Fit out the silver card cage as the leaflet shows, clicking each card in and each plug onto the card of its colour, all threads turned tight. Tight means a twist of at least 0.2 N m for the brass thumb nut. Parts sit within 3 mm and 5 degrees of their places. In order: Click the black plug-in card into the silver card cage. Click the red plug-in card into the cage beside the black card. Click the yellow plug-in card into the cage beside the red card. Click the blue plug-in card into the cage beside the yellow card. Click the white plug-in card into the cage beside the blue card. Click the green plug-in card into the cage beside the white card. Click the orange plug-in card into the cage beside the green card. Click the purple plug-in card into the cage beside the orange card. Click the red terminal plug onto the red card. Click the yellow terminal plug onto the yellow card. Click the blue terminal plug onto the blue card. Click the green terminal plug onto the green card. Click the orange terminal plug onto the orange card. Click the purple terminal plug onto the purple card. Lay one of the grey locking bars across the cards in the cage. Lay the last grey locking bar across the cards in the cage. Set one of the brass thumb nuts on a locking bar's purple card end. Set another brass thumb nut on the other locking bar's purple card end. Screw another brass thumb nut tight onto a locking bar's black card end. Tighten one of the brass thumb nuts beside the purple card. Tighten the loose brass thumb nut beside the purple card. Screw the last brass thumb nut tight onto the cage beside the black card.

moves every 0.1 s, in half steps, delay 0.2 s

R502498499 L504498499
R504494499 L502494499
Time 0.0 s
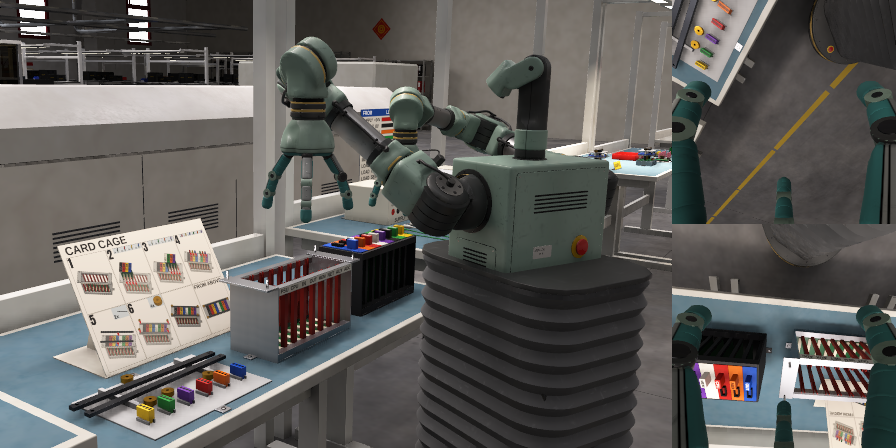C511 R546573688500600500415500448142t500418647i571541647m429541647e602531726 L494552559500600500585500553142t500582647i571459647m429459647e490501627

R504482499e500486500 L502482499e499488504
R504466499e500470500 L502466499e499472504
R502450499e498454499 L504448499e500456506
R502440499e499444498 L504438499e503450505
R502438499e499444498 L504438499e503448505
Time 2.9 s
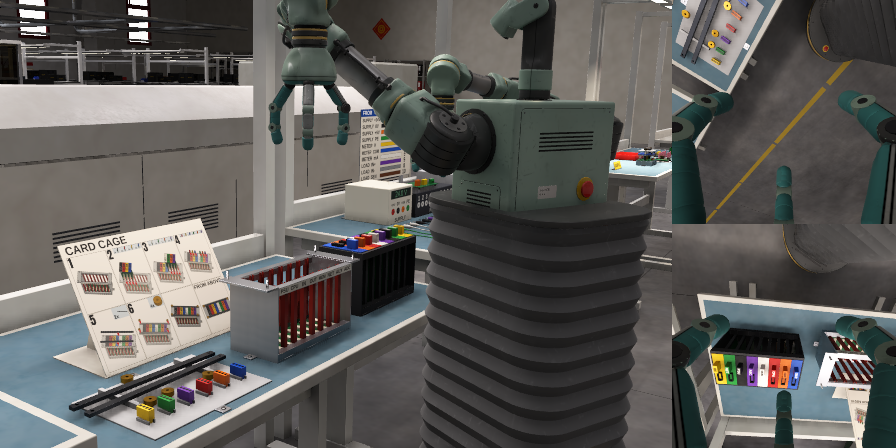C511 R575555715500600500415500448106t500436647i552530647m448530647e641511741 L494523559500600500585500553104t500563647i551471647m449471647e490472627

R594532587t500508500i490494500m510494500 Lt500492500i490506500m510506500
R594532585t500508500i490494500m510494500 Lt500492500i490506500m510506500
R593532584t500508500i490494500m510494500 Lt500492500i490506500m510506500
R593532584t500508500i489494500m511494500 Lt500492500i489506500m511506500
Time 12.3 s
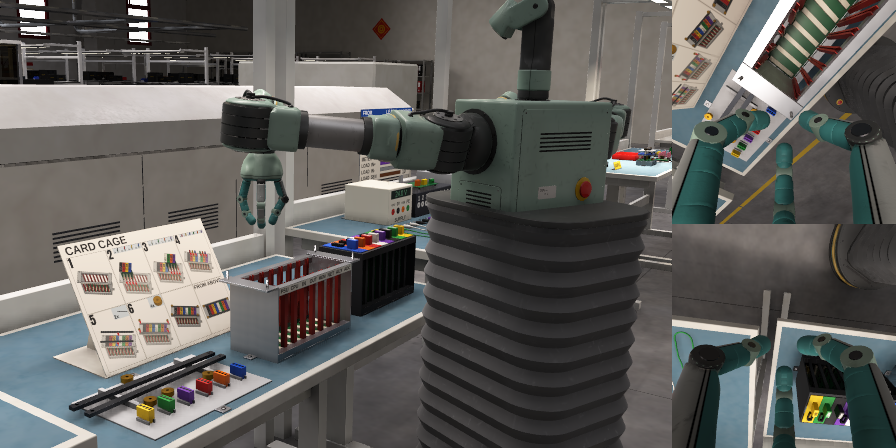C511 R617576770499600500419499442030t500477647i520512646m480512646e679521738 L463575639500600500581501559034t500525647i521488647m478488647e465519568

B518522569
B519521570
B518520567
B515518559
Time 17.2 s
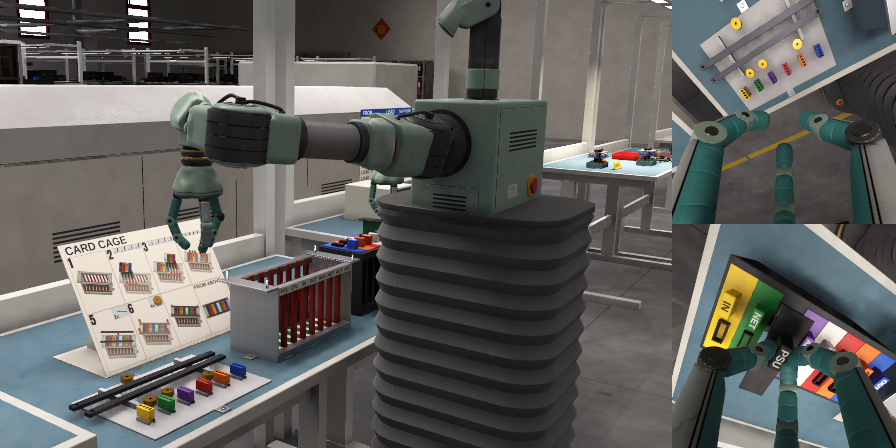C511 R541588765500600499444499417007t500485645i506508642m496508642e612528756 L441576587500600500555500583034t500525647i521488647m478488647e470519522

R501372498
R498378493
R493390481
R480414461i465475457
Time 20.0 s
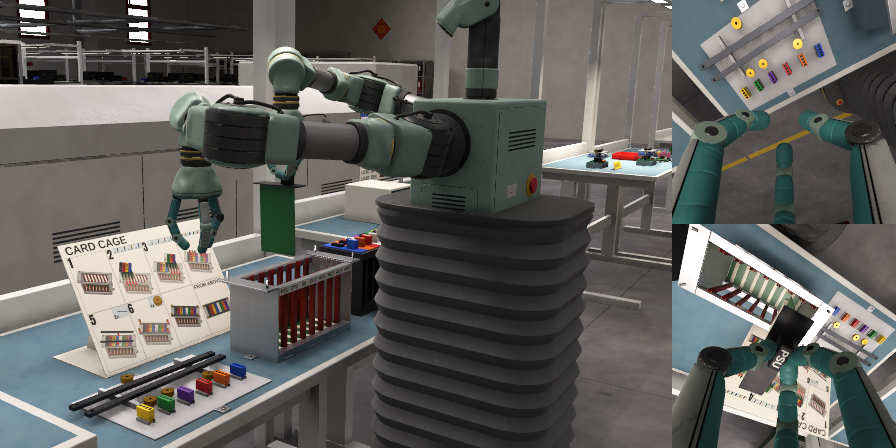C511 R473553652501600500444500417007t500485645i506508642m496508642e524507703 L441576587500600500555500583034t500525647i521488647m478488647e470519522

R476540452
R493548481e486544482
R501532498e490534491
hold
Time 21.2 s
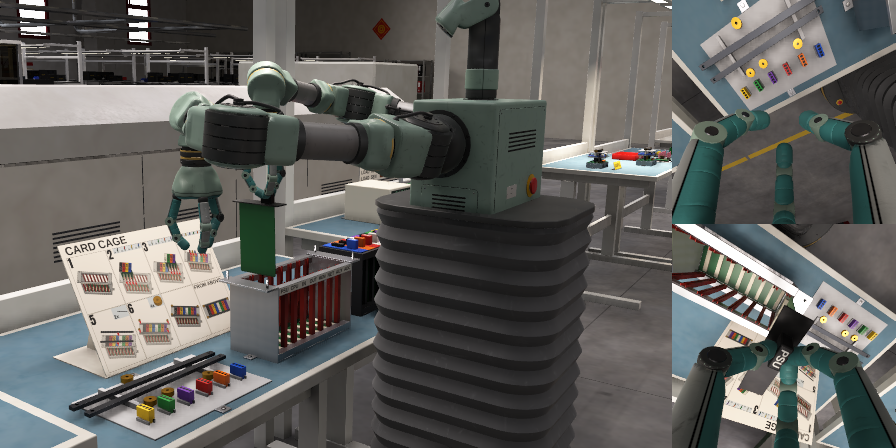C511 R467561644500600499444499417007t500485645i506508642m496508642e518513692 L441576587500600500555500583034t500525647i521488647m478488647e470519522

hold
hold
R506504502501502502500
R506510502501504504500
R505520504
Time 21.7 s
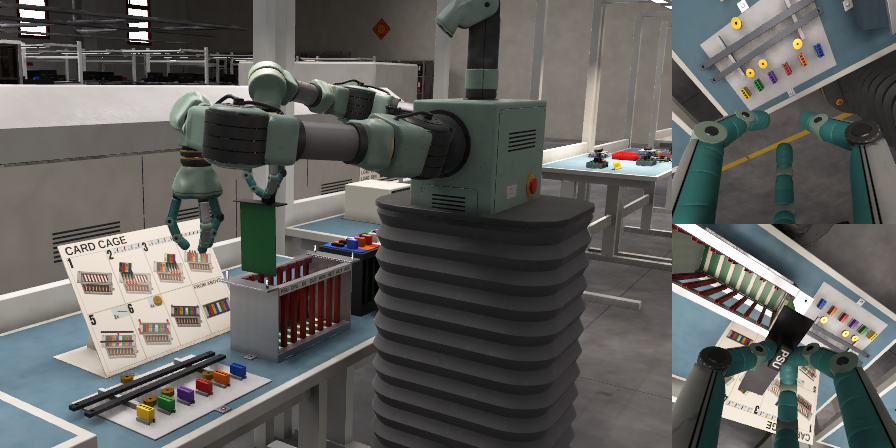C511 R468561644499600500443499418007t500485645i506508642m496508642e518514693 L441576587500600500555500583034t500525647i521488647m478488647e470519522

R505526504
R506536502
R504544501
R504560499
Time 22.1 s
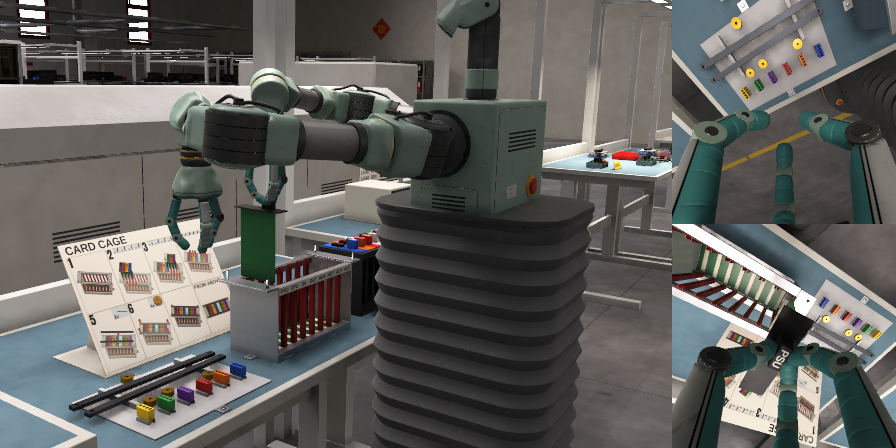C511 R468566644498600500442499418007t500485645i506508642m496508642e518518694 L441576587500600500555500583034t500525647i521488647m478488647e470519522

R504576501
R504594501
R504606501
R504608501
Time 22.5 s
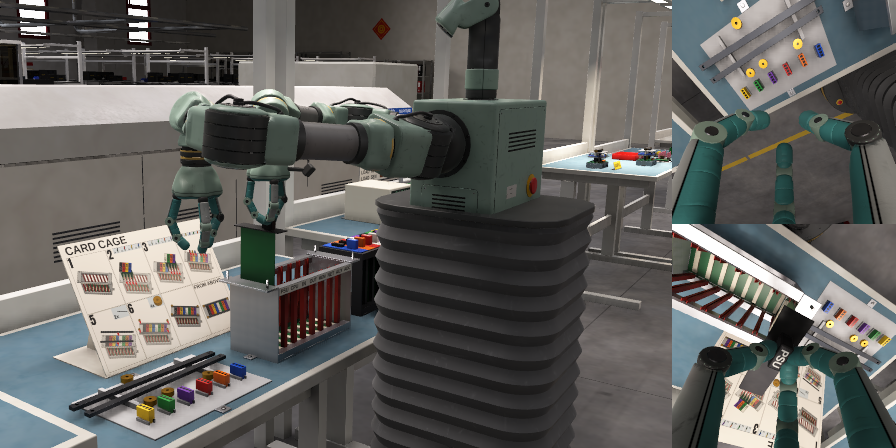C511 R468580644498600500442499418007t500485645i506508642m496508642e518528695 L441576587500600500555500583034t500525647i521488647m478488647e470519522

R504604501
R501596504m533474458
R501580502
R501564502
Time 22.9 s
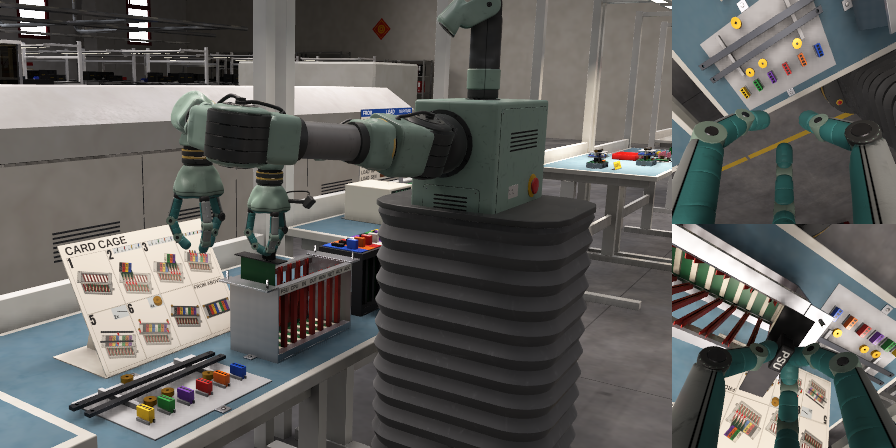C511 R468599644498600500442498418007t500485644i505508642m496509641e519539695 L442576587500600500555500583034t500525647i521488647m478488647e470519522

R504554501
R504546501
R504540501
R504530501
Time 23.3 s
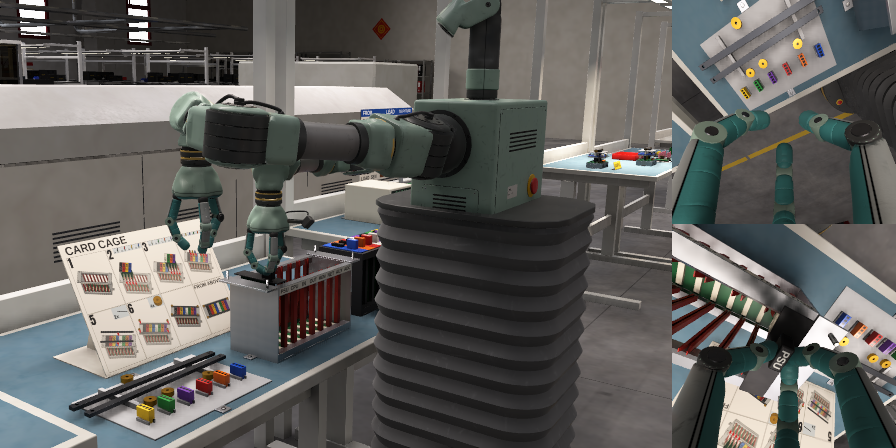C511 R468606644498600500442498418007t500485644i505508642m496508641e520545694 L441576587500600500555500583034t500525647i521488647m478488647e470519522

hold
hold
R502524499
R504512499
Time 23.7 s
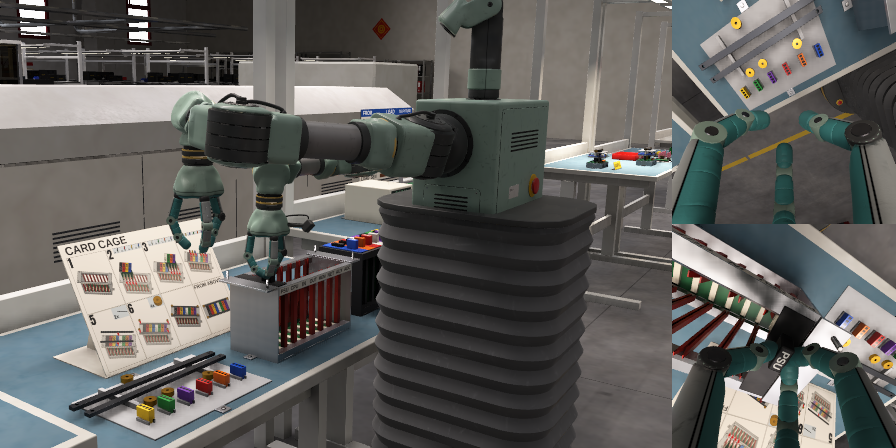C511 R468606644497600500442498418007t500485644i505508642m496509641e520545693 L442576587500600500555500583034t500525647i521488647m478488647e470519522

R504498501
R504496501
hold
hold
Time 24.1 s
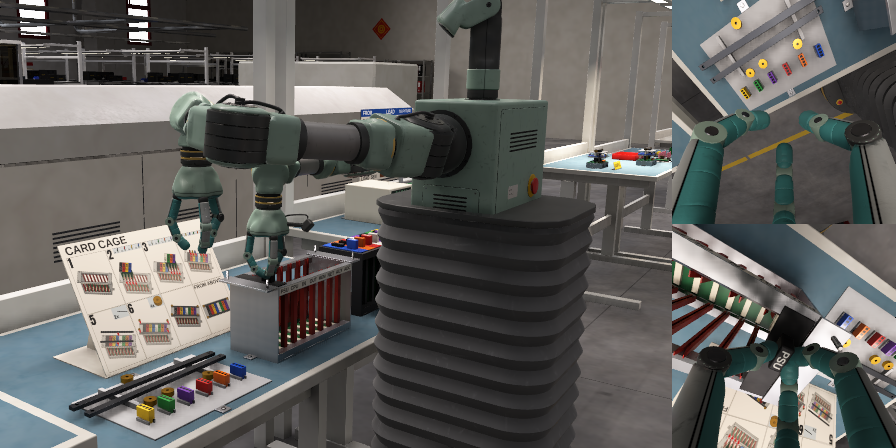C511 R468606644499600500442499418007t500485644i505508642m496509641e519545693 L441576587501600500555500583034t500525647i521488647m478488647e470519522

hold
hold
Rt500530480i471479470m528479471
Rt500511494i488492492m511491492
Rt500499500i500500501m500500501
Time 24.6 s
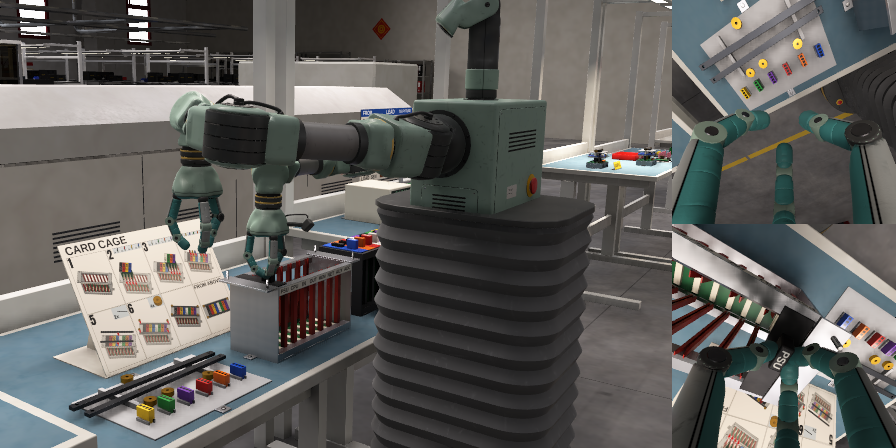C511 R468606644498600500442499418007t500485644i506508642m496509642e520545694 L441576587500600500555500583034t500525647i521488647m478488647e470519522

Rt500498500i501501500m499501500
Rt500497500i502501500m498501500
Ri502501499m498501499
R504498501
hold
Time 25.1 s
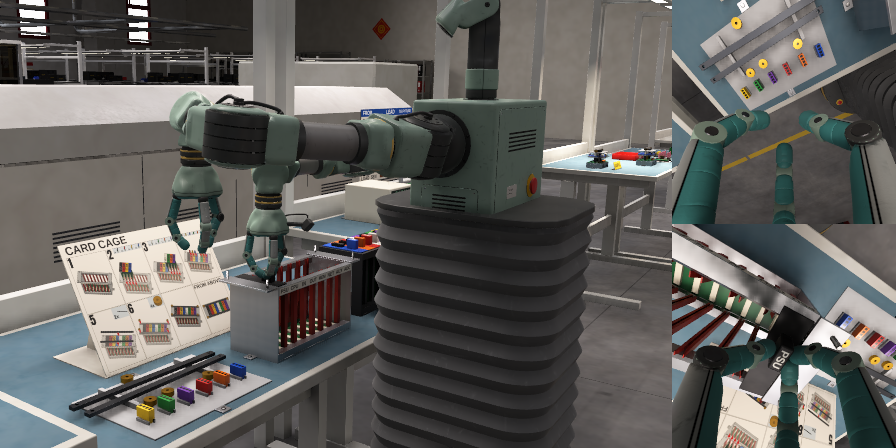C511 R468606644498600500442499418014t500481645i509511643m493511642e520545694 L441576587500600500555500583034t500525647i521488647m478488647e470519522

R504492501t500502500
R507464506
R511436513
R529440546
R550466579t500498501i505501502m495501502
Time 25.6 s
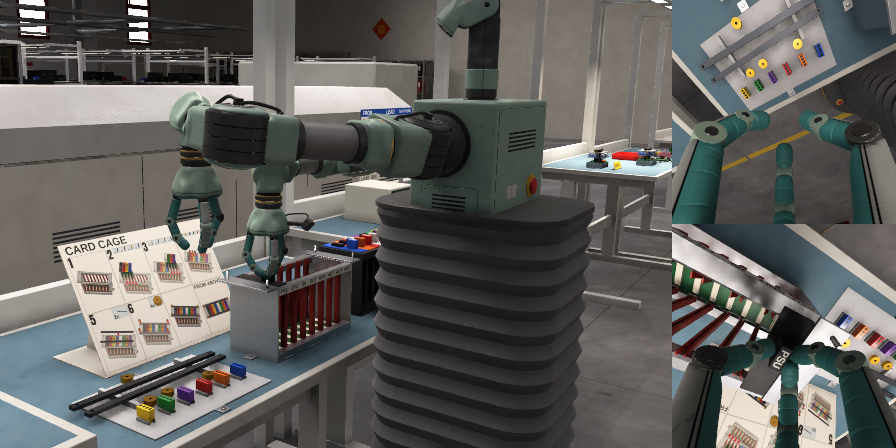C511 R468603645498600500442499418014t500483644i509511643m492511642e519542695 L441576587500600500555500583034t500525647i521488647m478488647e470519522

R564490603501500498500t500496501i508501503m491501503e549508599
R568496611t500495502i509501503m490501504e558508602
R569498609t500496501m492500503
R567498608i504500501m495500502
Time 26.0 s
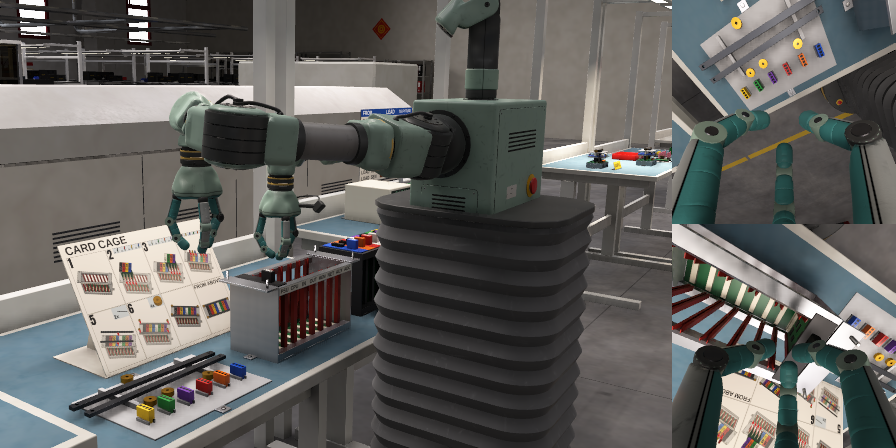C511 R478597661498600500442499418023t500480646i516512645m485512645e528541713 L441576587500600500555500583034t500525647i521488647m478488647e470519522

R568498606m497500501
R567498608i502500501
R567498608
R566498610501498498500t500499500
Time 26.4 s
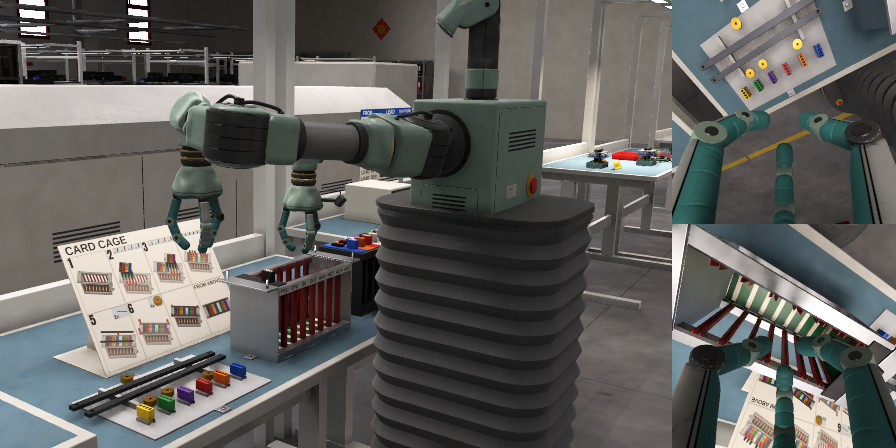C511 R489597679498600500442499418029t500477646i519511646m481512646e542540731 L441576587500600500555500583034t500525647i521488647m478488647e470519522

R566498610
R567498608
R567498608
R567498608
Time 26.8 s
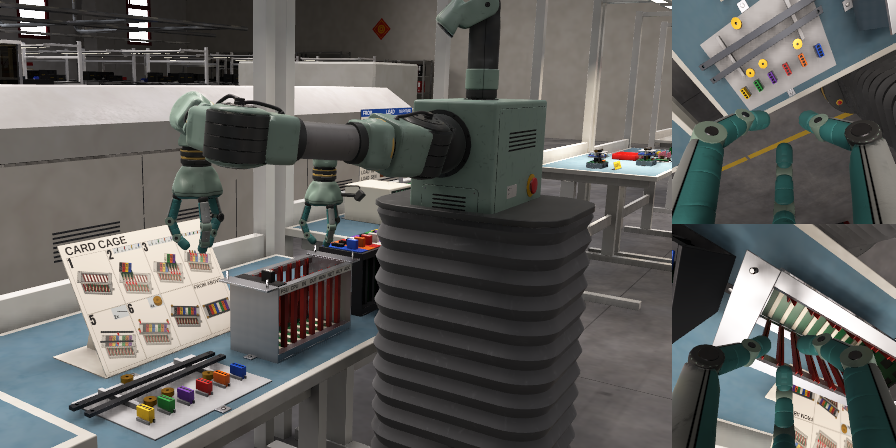C511 R502597702499600500443499418030t500476646i520512647m480512646e560539744 L441576587500600500555500583034t500525647i521488647m478488647e470519522

R567498608
R567498608
R567498608
R565498608500498500500
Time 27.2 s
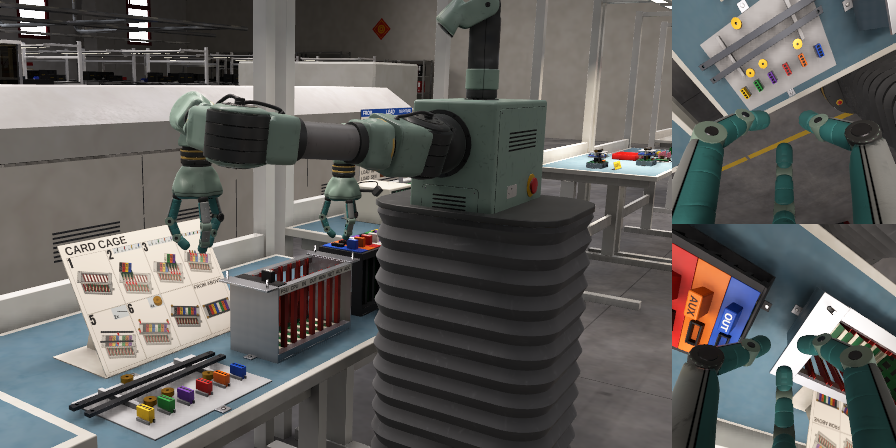C511 R513597720499600500443499418030t500476646i520512647m480512646e579537752 L441576587500600500555500583034t500525647i521488647m478488647e470519522

R560506598
R550516581
R532534549
R515546521
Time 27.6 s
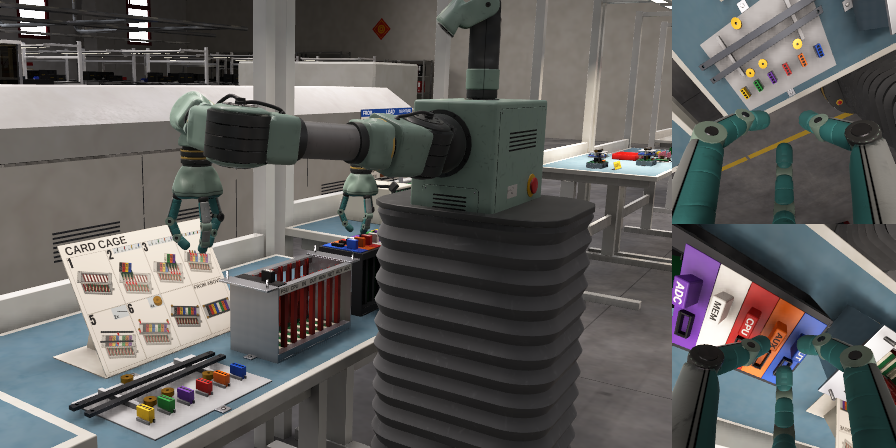C511 R524598739499600500444499417030t500476646i520512647m480512646e594535756 L441576587500600500555500583034t500525647i521488647m478488647e470519522

R503538503
R501518498
Rt500499501
hold
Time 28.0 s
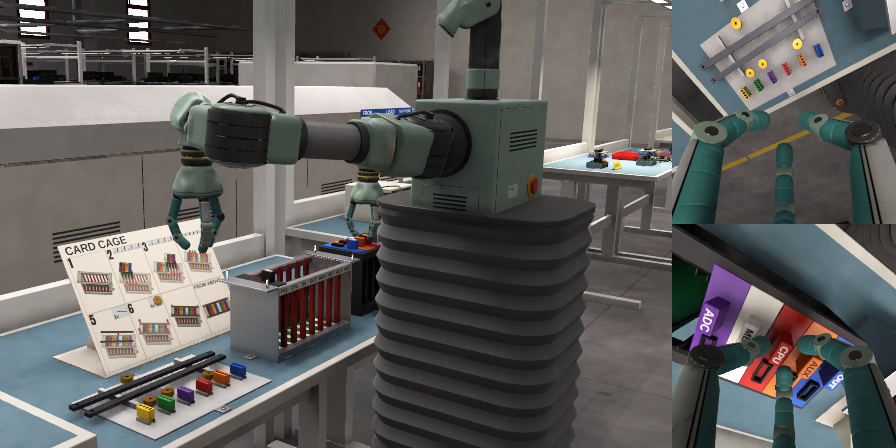C511 R526605743499600500444499417030t500478646i520512647m480512646e596539755 L441576587500600500555500583034t500525647i521488647m478488647e470519522

hold
Rt500503501i496498500m503498500
Rt500504500m504497500
Rt500505500i496497500
Rt500505500i496497500m504497500
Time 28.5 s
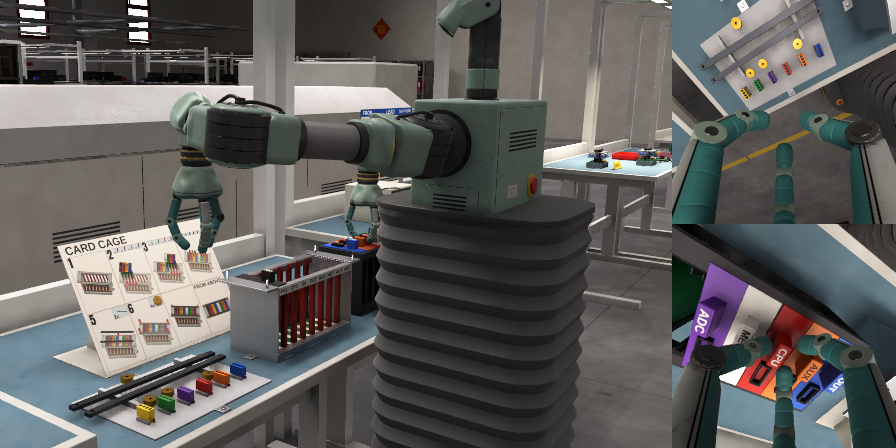C511 R527605743499600500444500417027t500479647i519511647m481511647e596539755 L441576587500600500555500583034t500525647i521488647m478488647e470519522

Rt500501500i496497500m504498500
Rt500501499i498499499m502499499
Rt500518490i479488486m521488486
Rt500534478i463478466m536478467
